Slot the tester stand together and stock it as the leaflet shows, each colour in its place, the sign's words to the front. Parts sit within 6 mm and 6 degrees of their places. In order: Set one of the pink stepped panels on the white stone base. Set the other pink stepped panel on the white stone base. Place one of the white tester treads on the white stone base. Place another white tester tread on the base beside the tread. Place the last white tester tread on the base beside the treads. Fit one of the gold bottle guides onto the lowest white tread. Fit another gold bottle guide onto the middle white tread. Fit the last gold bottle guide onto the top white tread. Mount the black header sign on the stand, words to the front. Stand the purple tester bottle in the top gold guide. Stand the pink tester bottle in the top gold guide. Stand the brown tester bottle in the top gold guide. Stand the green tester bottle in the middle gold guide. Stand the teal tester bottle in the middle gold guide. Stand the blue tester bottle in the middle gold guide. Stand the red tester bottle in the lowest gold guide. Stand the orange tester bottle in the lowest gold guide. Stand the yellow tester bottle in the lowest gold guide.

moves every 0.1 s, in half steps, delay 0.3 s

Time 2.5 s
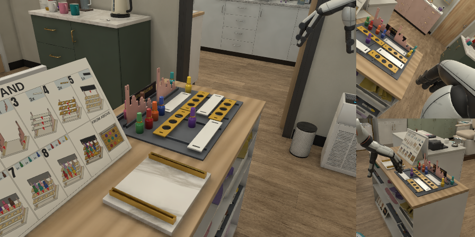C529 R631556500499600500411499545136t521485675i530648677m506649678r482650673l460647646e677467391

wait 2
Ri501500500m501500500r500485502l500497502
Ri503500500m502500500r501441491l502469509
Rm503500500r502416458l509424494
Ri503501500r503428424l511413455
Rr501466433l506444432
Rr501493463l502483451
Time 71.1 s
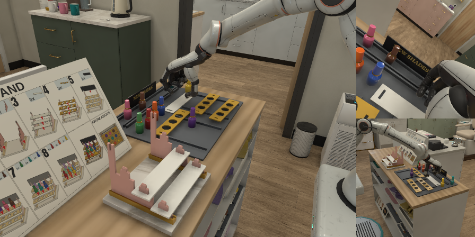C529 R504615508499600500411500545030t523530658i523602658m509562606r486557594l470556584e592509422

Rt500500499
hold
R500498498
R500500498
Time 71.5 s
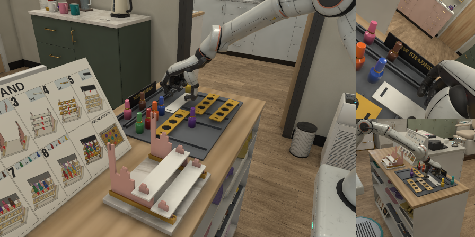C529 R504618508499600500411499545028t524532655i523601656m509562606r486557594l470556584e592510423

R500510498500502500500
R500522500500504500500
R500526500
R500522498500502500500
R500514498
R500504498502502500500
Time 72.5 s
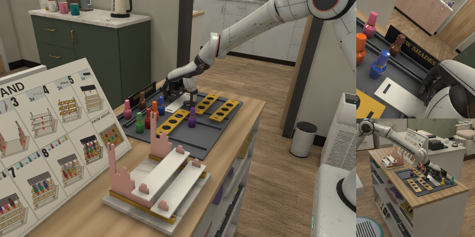C529 R503624508499600500412499547028t523532654i523601656m509562606r486557594l470556584e590511425

Rt500499500i500500501
Rt500504499i500498499m500500498r500500499l500500499
Rm500500496r500500497l500500498
Rt500506499i500497499m500500496r500500496l500501497
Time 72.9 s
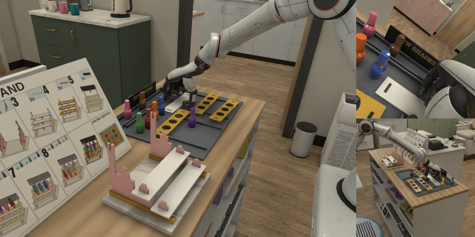C529 R503624508499600500412499548023t524536655i524597656m509562606r486557594l470556584e590511425

Rm500500496l500501497
Ri501496499m500500497r500501497l500501497
Rt501506498i501495498m500500497r500501497
hold
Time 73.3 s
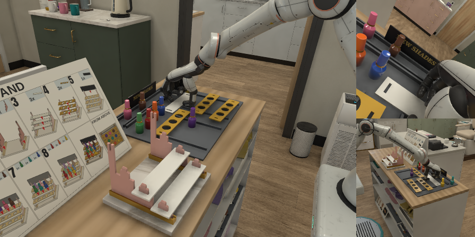C529 R503624508499600500412499548022t524536655i524598656m509562602r486557591l470556582e590511425

R500498500t501507498i501494498m500500497r500501497l501500498
R500490500
R502482498t501509498i501493498m500500497r500501498l501501498
R502472498
R502470498t500510497i501491497m500501498r499501498l500501498
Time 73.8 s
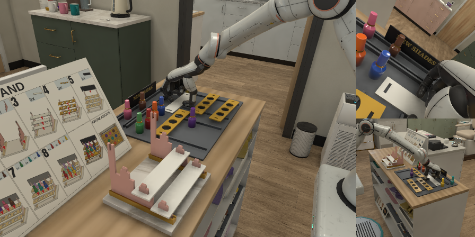C529 R503624508499600500412499548022t524536655i524598656m509562598r486558587l469557579e590511425

R500478500
Rt500511496i501489496m500501498r499501498l500500498
hold
Rt501512496i502488496m500500498r500501498l501500498
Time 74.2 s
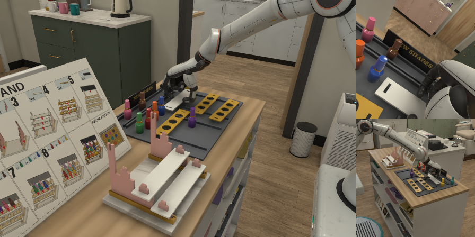C529 R503620508499600500412499548022t524537655i524598657m509562595r486559585l470558577e592510423

R502492498
R503466496t501513495i502487495m500500498r500501498
R501436496t501514495m500501498r500501498l500501499
R502414490
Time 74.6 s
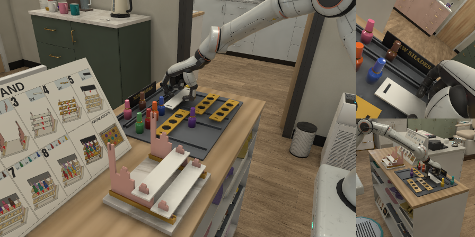C529 R503619508499600500412499548022t524537655i524598657m509563593r485560583l469558575e592510423

R506406483
R511408470i502486494m500500498r500500498l500500499
R513410458
R519418441498500498500
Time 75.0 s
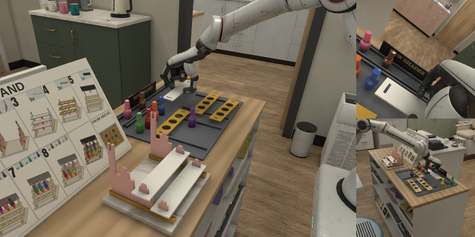C529 R503607507498600500412498548023t524537655i524598657m509564591r486561581l469559573e594506419

R525430430
R530442416
R532454407
R534466399
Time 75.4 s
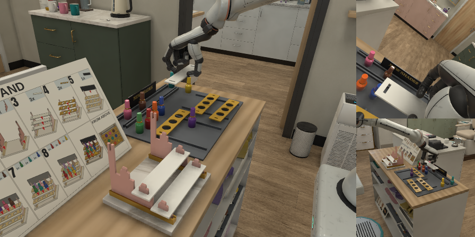C529 R506588498498600501412498548023t524537655i524598657m509564589r486561579l469559572e601498409

R534476397496498499500
R534480395
R530480396496500499500
R523484392
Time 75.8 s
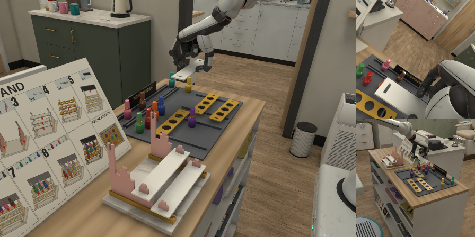C529 R513578478498600501412498548023t524537655i524598657m509564589r486561579l469559572e613491392

R515488391
R503492388
R490498392496498499500
R475506395
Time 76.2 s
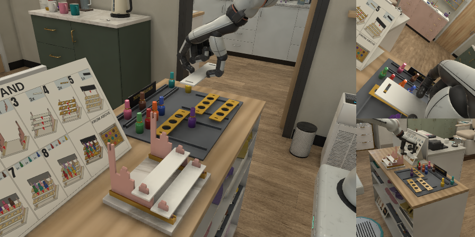C529 R519574455497600500412497548023t524537655i524598657m509564589r486561579l469559572e627489376

R463510396
R451514404
R440520408496500501500
R432524414
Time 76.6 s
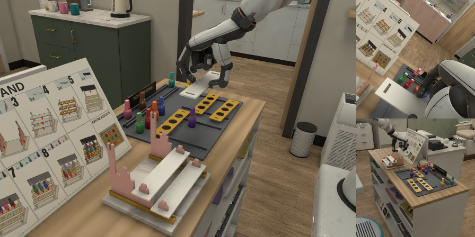C529 R517574431497600499412498548023t524537655i524598657m509564589r486561579l469559572e638490370

R429524420
R428524424498498502500
R428526424497498504500
R428528424
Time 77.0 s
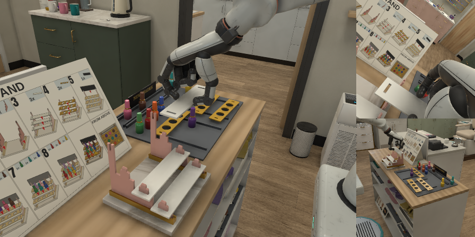C529 R505578411498600498412499548023t524537655i524598657m509564589r486561579l469559572e634490375

R433534431
R455546454
R478552477
R495534493
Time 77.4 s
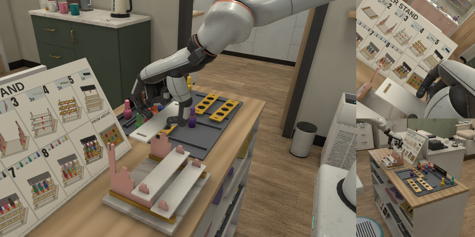C529 R489584394497600498412499547023t524537655i524598657m509564589r486561579l469559572e620489378

R500510500
R502498502498500502500
hold
hold
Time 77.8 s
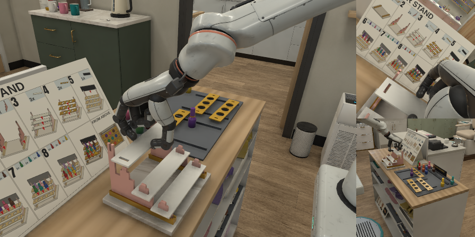C529 R482593387497600497412499547023t524537655i524598657m509564589r486561579l469559572e611490378

hold
hold
R504498503
hold
hold
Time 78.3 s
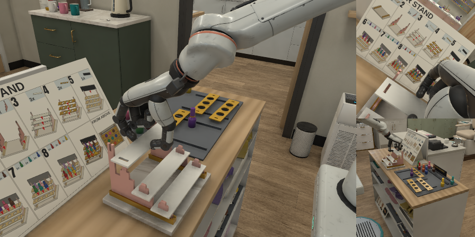C529 R482593387497600496412499547023t524537655i524598657m509564589r486561579l469559572e611490378

hold
R502510502500498502500
R502518500
R502514500
R502502500
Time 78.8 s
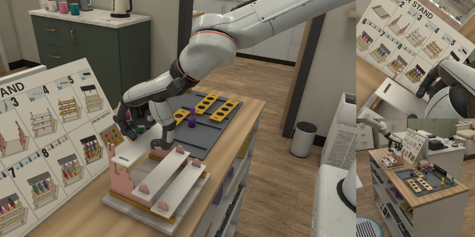C529 R482593387497600496412499547023t524537655i524598657m509564589r486561579l469559572e611490378

hold
hold
R502500500502500500500
R502502500
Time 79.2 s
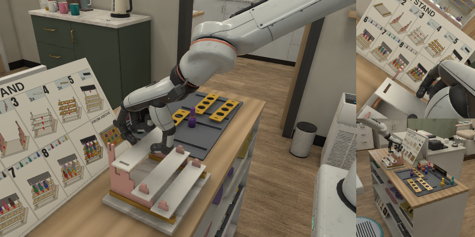C529 R482596387496600496411498546023t524537655i524598657m509564589r486561579l469559572e610490378

R502508500
R502510502
R502512502
R502514500
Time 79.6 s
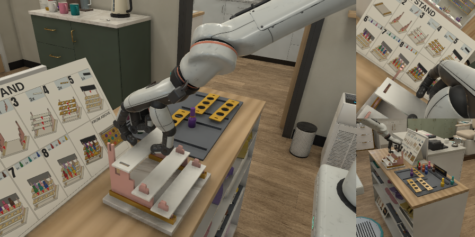C529 R482597387496600497411498546023t524537655i524598657m509564589r486561579l469559572e610490378

R502516500
R502516500
R504518501
R504520501
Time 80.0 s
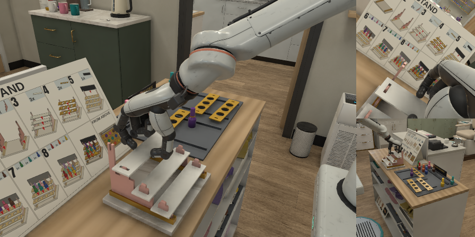C529 R482600388496600497411498546023t524537655i524598657m509564589r486561579l469559572e609491378

R502512500500500502500
hold
hold
Rt500511496i502489496
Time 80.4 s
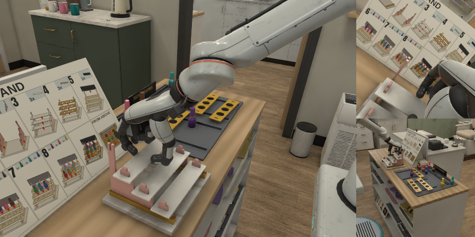C529 R482604388496600497411498546023t524537655i524598657m509564589r486561579l469559572e607491378

Rt500504499i501496499
Rt500499500i500501500
Rt500498500
Rt499497500i499503500
Rt499497500i499503500
Rt500497500m500499502r500499501l500499501
Rt500498500i500501500m500499508r500500505l501498505
R502494502t501505500i500498500m500498516r500497514l502497512
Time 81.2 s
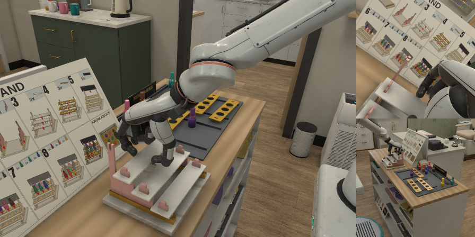C529 R482604388496600497411498546026t524535655i523600657m509564589r486561579l469559572e607491378

R502468502t501512500i501492500
R503438505t501513500i502489500l501499507
R509418514t500506500i501492500
R515416528500502500500t500499498i500498498m500500499r500500499l500500499
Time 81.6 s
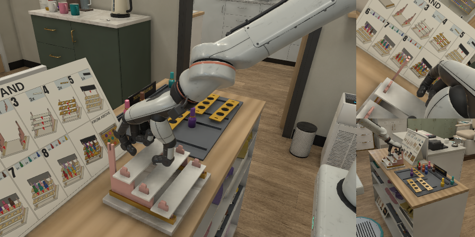C529 R482604388496600497411498546024t524535655i523600657m509562601r486558589l470556580e607491378

R521428545500510500500t500494500i500498500m500500501r500500501l500500501
R526448559500518498500t500499500i500496500
R532468572500526498500t500503501i500496501r500500501l500500501
R538482584500532498500t500503499i500499499
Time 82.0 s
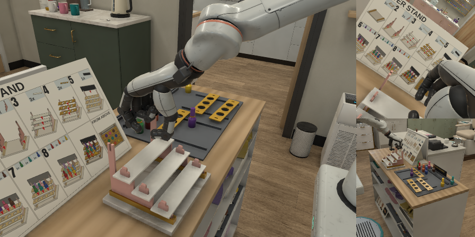C529 R484586392494600497412497548012t524543654i525591656m509562605r486557593l470556584e615490378

R544492593500532498500t501508497i501494497m500500497r500500497l501500497
R545498597500532498500t500501500i500499500m499500500r500499500l501500500
R544502599500532498500t500501500i500498500m500500499r500500499l501500500
R545504597502530498500t500504499i501495499m500501497r500501497l500501498
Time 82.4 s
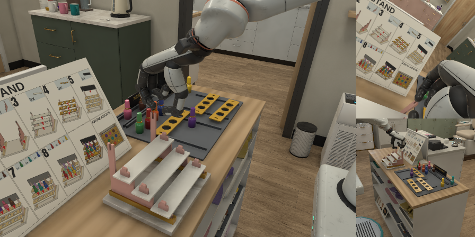C529 R491580408495600497424498564009t524544654i525588656m509561606r486557594l469555585e621489378

R544510599502530498500t500499500i500499500m500501501r500500501l500500501
R543514597502530498500t500499501i500502501l500500501
R543520597503530496500
R542522593503532496500
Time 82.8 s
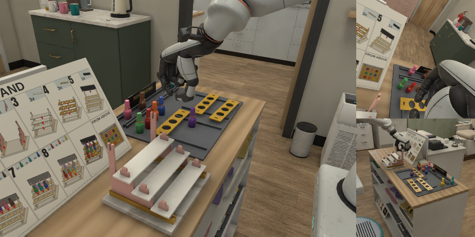C529 R500581430494600497440499580003t525548653i526584655m509562602r486558591l470556583e622489378

R540526590502534498500
R537530586502536498500
R536534583503536496500
R537538586503536496500
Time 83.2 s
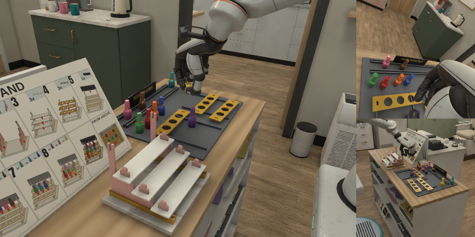C529 R509585450495600498461500592007t525546655i525587656m509562605r486557594l470556585e619489381

R537542586504536499500
R539546586504536499500
R539550586502536498500
R539548586502536498500
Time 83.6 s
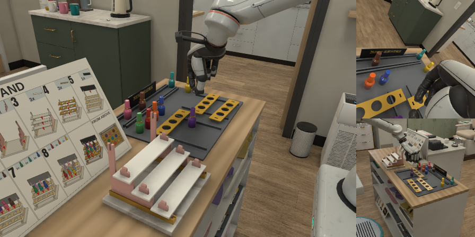C529 R517593469496600498486501599007t525546655i525587656m509562606r486557594l470556585e611491386

R539550586503536496500
R539548586503536496500
R539550586502536498500
R538548582502536498500
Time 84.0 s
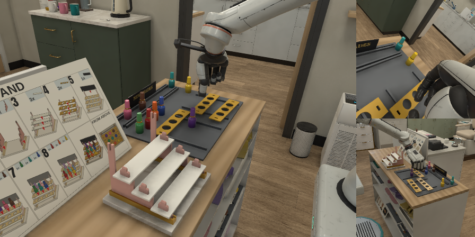C529 R525603488496600499513501599007t525546655i525587656m509562606r486557594l470556585e602494396

R534540571502532498500
R525530554502522498500
R516518530502512498500
hold
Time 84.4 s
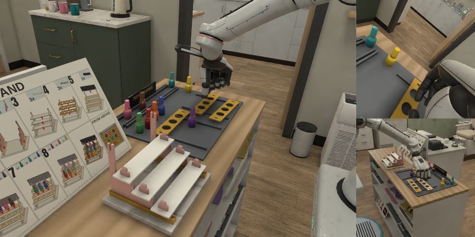C529 R533614506497600499539502592007t525546655i525587656m509562606r486557594l470556585e593501409

hold
R500498498
hold
hold
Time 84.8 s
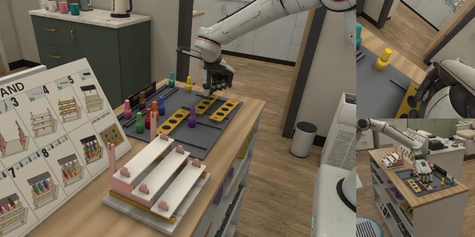C529 R535617512498600500546501589007t525546655i525587656m509562606r486557594l470556585e590506415

R500498498
R501498496
hold
hold
hold
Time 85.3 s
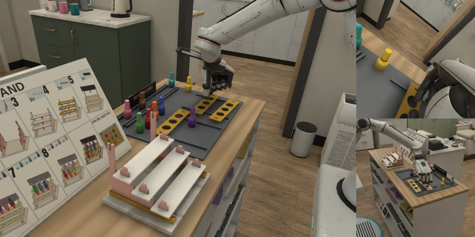C529 R535617511498600500546501589007t525546655i525587656m509562606r486557594l470556585e590506414

R500512500
R500524498
R500528498
R500524498
R500514498500500500500
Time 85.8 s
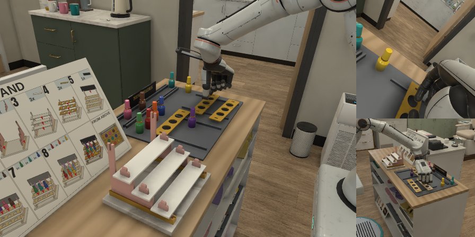C529 R535618511498600500546501589007t525546655i525587656m509562606r486557594l470556585e589506415

hold
hold
Rt500503500i500498500
Rt500506500i500496500
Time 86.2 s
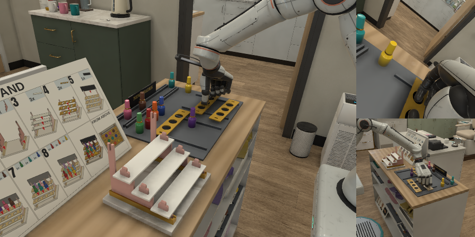C529 R535623511498600500546501589007t525546655i525587656m509562606r486557594l470556585e588507416

hold
Ri500495500
Rt500498500i501495500
Ri501495500
Rt500503498i500497498m500500499r500500499l500500499
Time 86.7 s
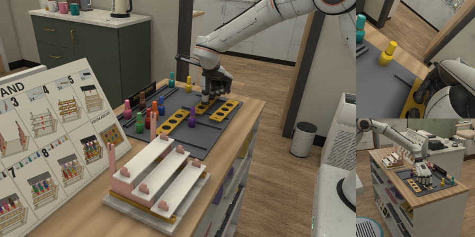C529 R535623511498600500546500589002t524550655i525585657m509562605r486557594l470556585e588507416

Ri500499498m500500497r500501497l500500497
Rt500507498i500498499m500500496r500500496l500500496
Rm500500496r500500496
Rt501504499m500500497r500501497l501501498
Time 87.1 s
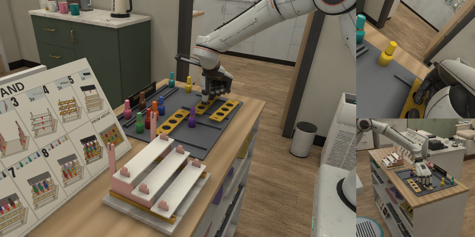C529 R535623511498600500546500589001t524549655i526581656m509562605r486557594l470556584e588507416

Rm500500498
hold
R502496498
R501470496
R500438492
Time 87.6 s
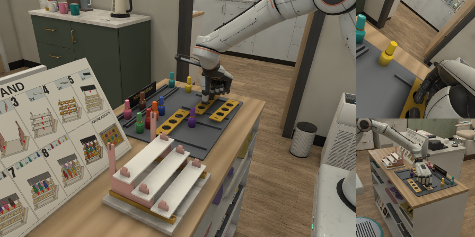C529 R535623511498600500546500589000t524551655i526582657m509562600r486558589l470557580e588507416

R496418479
R494416462
R488430438
R483446417500500498500
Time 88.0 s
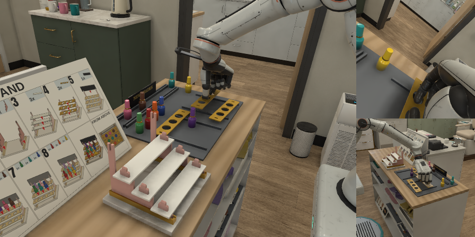C529 R534615510498600500546501589000t524551655i526582657m509562600r486558589l470557580e590505414

R479468404
R479484397500502498500
R478492391
R480492393
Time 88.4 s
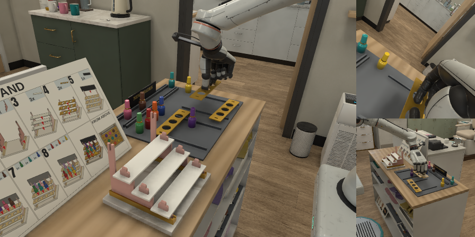C529 R531601495498600502546499589000t524551655i526582657m509562600r486558589l470557580e595499404

R480494393498500500500
R480494393
R478494393498500498500
R480494393
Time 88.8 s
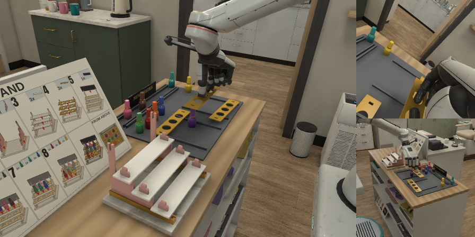C529 R526599472499600503547498588000t524551655i526582657m509562600r486558589l470557580e598495394

R480494393498500500500
R480494393498500500500
R480494393
R480496393498500500500
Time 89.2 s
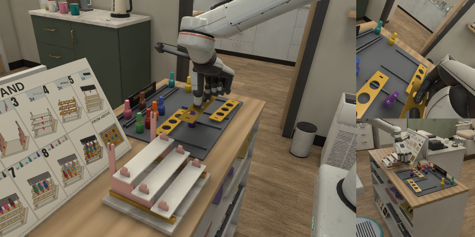C529 R522597449500600504547497588000t524551655i526582657m509562600r486558589l470557580e600493386

R480494393
R480494392
R480494393498500498500
R480496393
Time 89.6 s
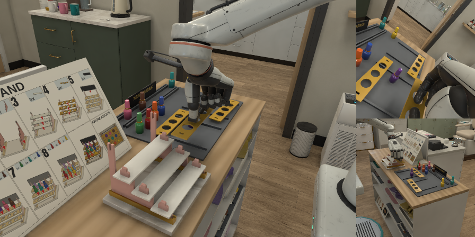C529 R517596426500600505547496588000t524551655i526582657m509562600r486558589l470557580e600493381

R480496393
R479500395
R483518408
R486540423498500500500
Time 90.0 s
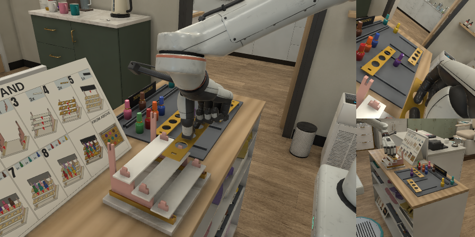C529 R513595402501600506547495588000t524551655i526582657m509562600r486558589l470557580e597494376

R493554454
R498554481i501496498m500500499r499500499l500500499
R500532498496500499500
R502510500
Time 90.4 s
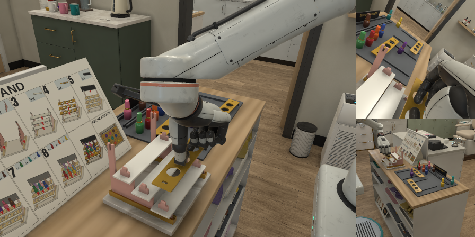C529 R509601384501600506547494588000t524551655i526582657m509562600r486558589l470557580e590497370

hold
hold
hold
hold
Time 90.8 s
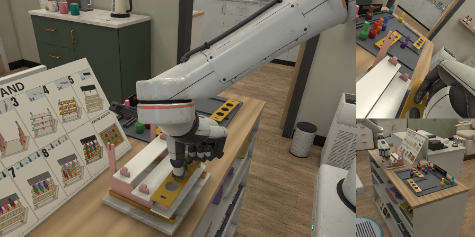C529 R508607382502600505547494588000t525550655i526582657m509562599r486558588l470557579e586499368

hold
R504498503
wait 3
R504508503493500503500
R503518505489500504500
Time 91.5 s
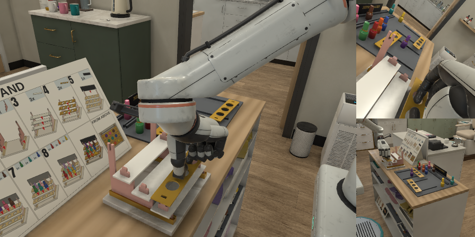C529 R509607383502600505547495588000t525550655i526582657m509562599r486558588l470557579e586499369

R503512505
R502504500498500502500
R502502500
R502506500
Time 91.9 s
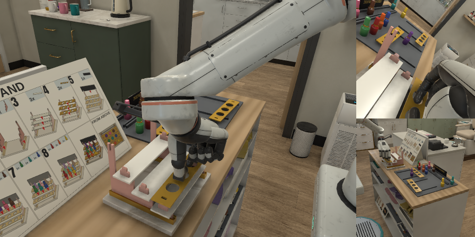C529 R509609383501600500547500588000t525550655i526582657m509562599r486558588l470557579e587498370

R502508500
R502508500
R504508503
R504510503
